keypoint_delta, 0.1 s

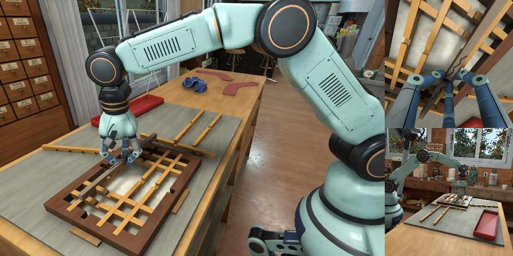R -175 353 439, -2 100 2, -91 -2 41, 15, tips 0 -17 146, 12 7 145, -13 8 146. Base. Camera 1275, 2 49 87, 100 -3 0

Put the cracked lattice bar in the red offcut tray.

R495496549469501516496498505t500505498i498497499m503496498 B500500500
